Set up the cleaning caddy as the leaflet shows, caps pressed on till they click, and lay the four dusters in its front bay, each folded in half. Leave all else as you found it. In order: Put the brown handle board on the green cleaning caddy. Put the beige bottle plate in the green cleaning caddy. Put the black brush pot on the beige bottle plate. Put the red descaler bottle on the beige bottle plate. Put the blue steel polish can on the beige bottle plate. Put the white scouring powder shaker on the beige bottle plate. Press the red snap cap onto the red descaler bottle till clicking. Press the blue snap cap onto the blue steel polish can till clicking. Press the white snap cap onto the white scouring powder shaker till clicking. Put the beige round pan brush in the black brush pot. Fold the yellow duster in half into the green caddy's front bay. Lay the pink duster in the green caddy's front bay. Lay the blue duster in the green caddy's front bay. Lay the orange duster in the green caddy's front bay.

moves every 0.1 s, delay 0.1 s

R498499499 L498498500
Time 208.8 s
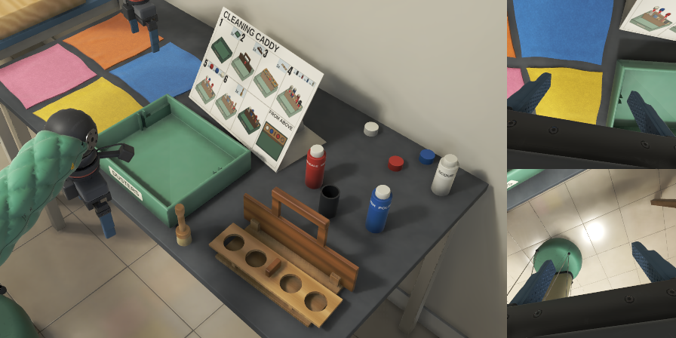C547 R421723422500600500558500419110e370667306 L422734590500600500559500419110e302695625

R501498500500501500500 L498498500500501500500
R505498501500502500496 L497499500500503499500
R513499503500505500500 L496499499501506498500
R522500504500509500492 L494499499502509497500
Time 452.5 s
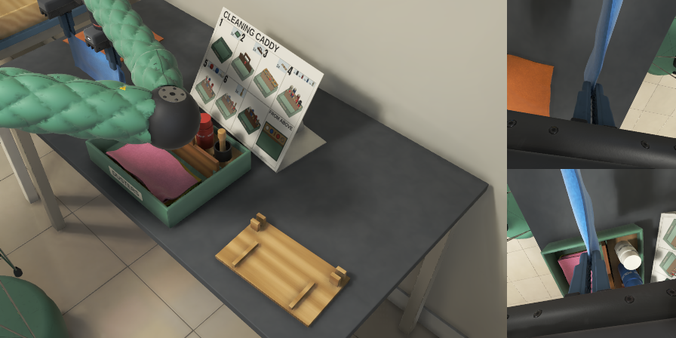C547 R406731552501600500571499571005e458676438 L366731592501600500430501429004e256663652

R509497464 L505497463
R521499467 L518498466
R528500470 L527500470
R529500472 L529500472
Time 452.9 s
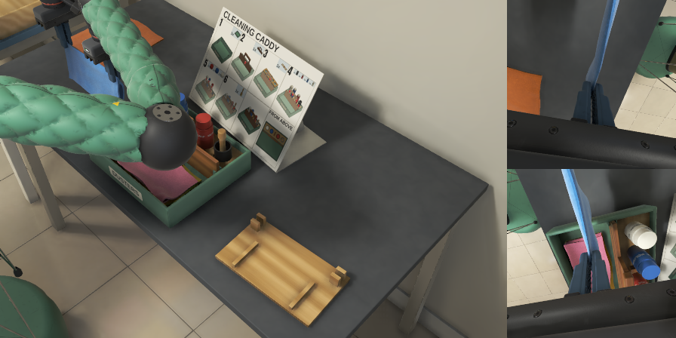C547 R411731540500600500571500570005e458674425 L371731579500600500430500429004e265664650

R528500473 L529500473e544504486
R527499473 L528499473e542501486
R528499473 L527499473e541504484
R528499473 L528500472e540507483
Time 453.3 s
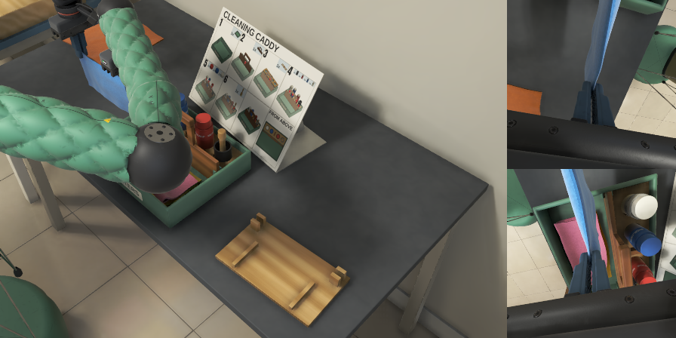C547 R425731528500600500571500571005e455670405 L385731567500600500430500429004e285665644

R528500473 L529500473
R528500473 L529500473
R529499472 L529499472
R529499473 L528500472
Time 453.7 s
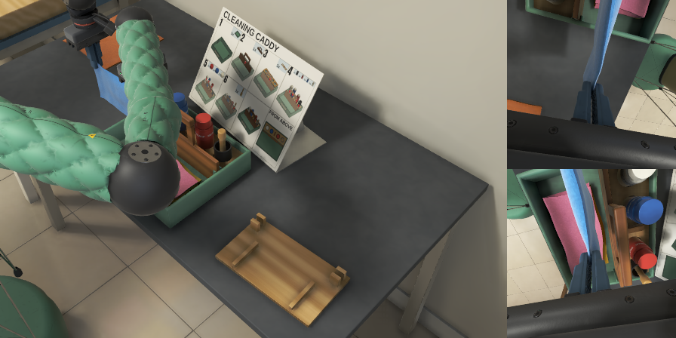C547 R435732518500600500571500571005e453667395 L396732557500600500430500429004e297667638

R529499473e492489475 L528500473
R528499472 L529500473
R528499473 L529499473e537502474
R528501474 L527501473
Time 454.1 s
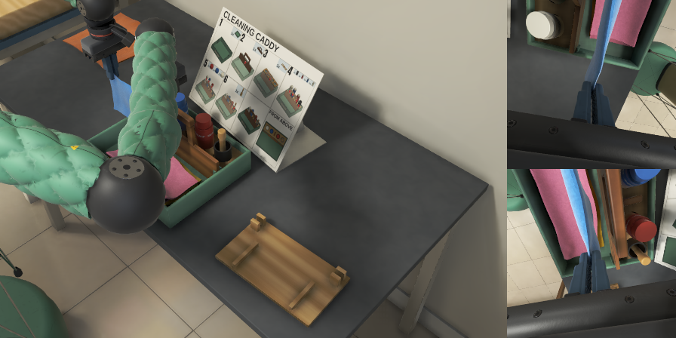C547 R449732505500600500571500571005e447661380 L410733544500600500430500429004e315669627

R527506477 L527506476
R524512482 L524512482
R516517492 L516517492
R509520499 L509521499
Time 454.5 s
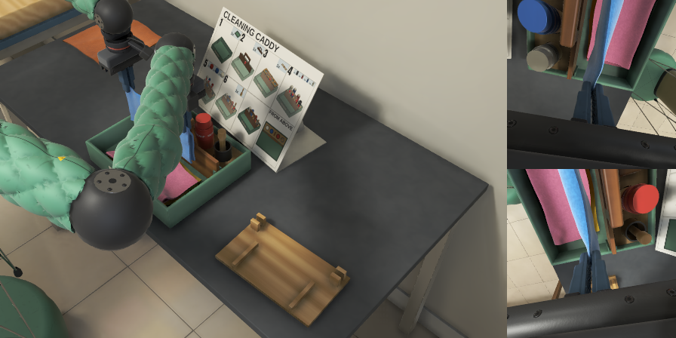C547 R460737497500600500571500571005e445660374 L420737537500600500430500429004e324672619

R504518504 L504519504
R502513504 L502514504
R501509502 L501509502
R499505500 L500505500
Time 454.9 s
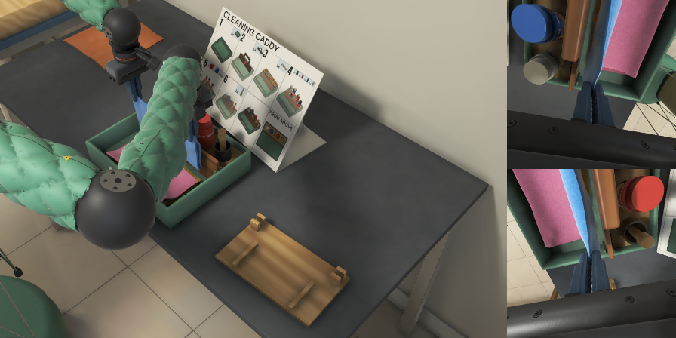C547 R461744499500600500571500570005e445662376 L422744538500600500430500429004e324675618

R499501500
hold
hold
hold
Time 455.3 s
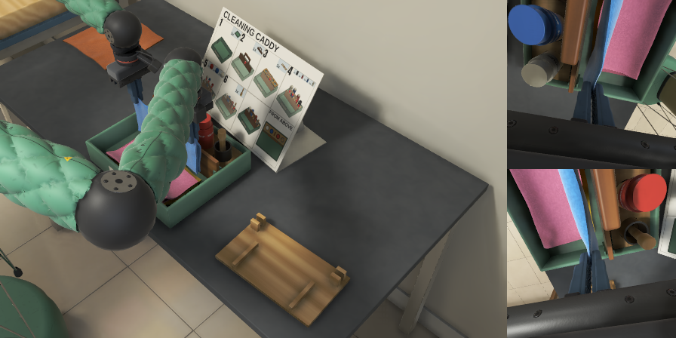C547 R462745499501600500571500570005e445663376 L422745538500600500430500429004e324676618

hold
hold
L498498501
hold
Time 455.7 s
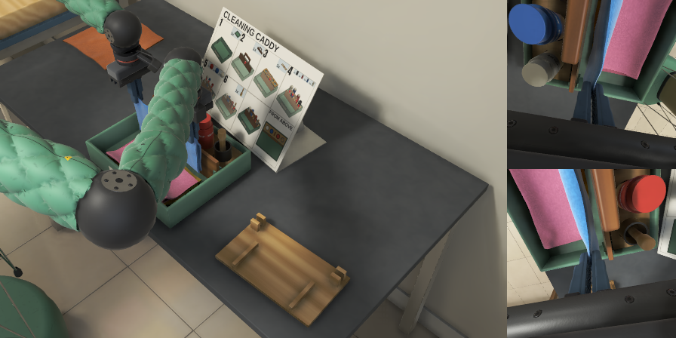C547 R462745499501600500571500571005e446663376 L422745538500600500430500429004e324676618

hold
hold
hold
hold
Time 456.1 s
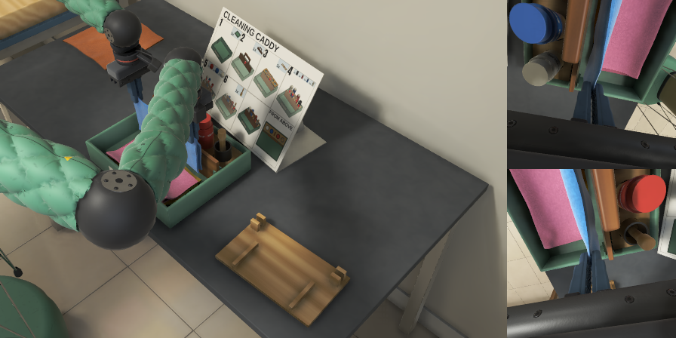C547 R462745499501600500571500570005e446663376 L422745538500600500430500429004e324676618

hold
hold
hold
hold
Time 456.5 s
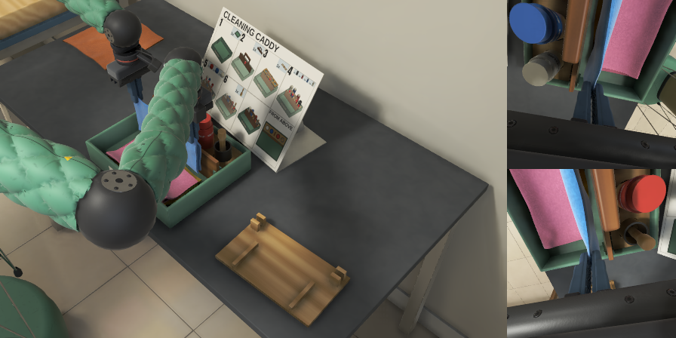C547 R462745499501600500571500570005e446663376 L422745538500600500430500429004e324676618

hold
hold
hold
hold
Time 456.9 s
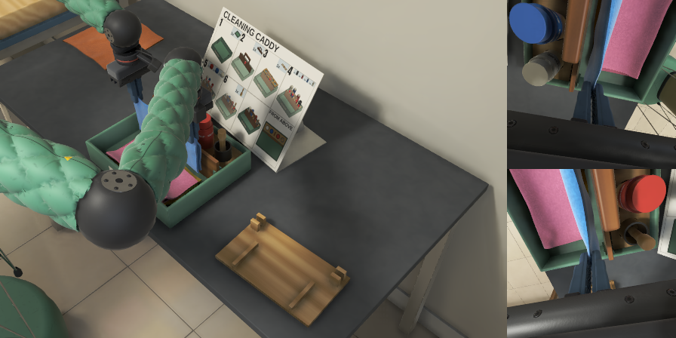C547 R462745499501600500571500570005e446663376 L422745538500600500430500429004e324676618

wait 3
R498500499500499500500 L497500499
R497503498 L496502498
R496506497 L495506497e505502495
R494509496 L494510496e504505495
R492512493 L492512493
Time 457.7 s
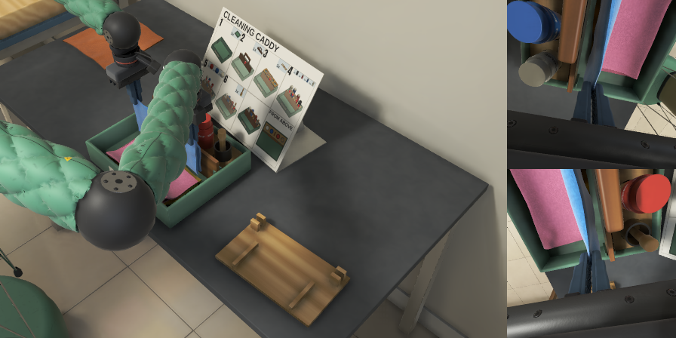C547 R461747498500600500570500571005e445663376 L421747538500600500430500429004e324676618

R491512491 L490512491
R490511490 L489511490
R489510490 L488511490500500501500
R488510489 L488511490
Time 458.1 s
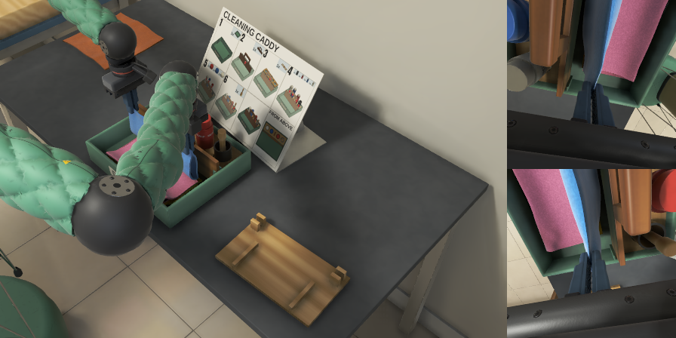C547 R458752495500600500570500571005e444664374 L418752534500600500430500429004e324679617

R488511489 L488511489
R489511489 L489511489
R489511490 L489511490
R489512490 L489512490
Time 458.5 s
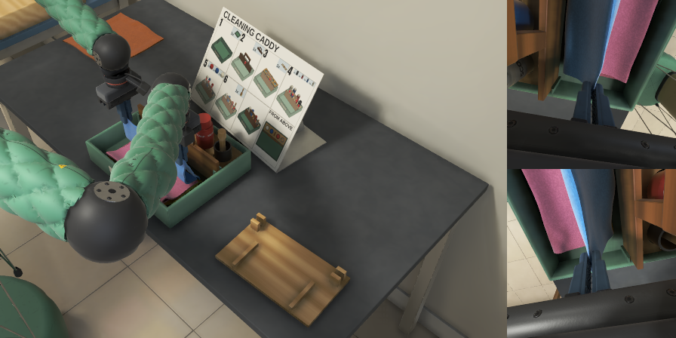C547 R453758490501600500570500571005e442664370 L413758530500600500430500429004e323684616

R489512490 L488512490
R489511490 L489512490
R489511490 L489512491
R489513490 L489513491
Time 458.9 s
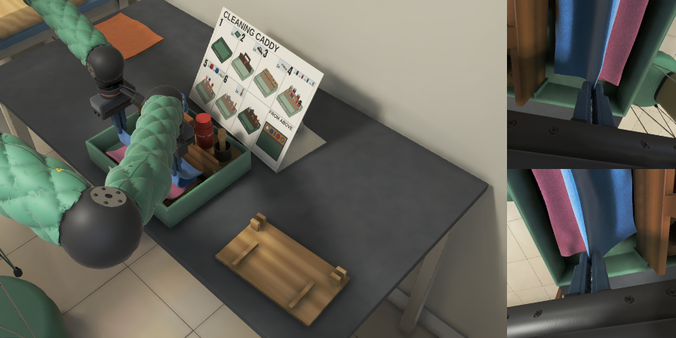C547 R450763487500600500570500571005e441664368 L410763526500600500430500429004e323686615

R490513491 L489513491
R490513491 L490512491e503508494
R490513491 L490513491
R491511492 L491512492
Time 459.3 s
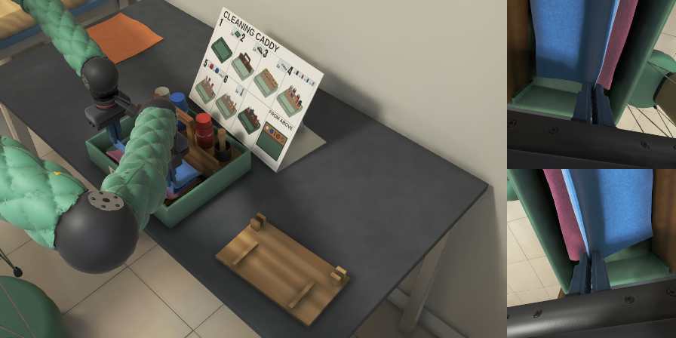C547 R446769483500600500570500571005e440664366 L406769522500600500430500429004e323691614

R492509493 L492510493
R494507495 L494507495
R496504497 L495504497
hold
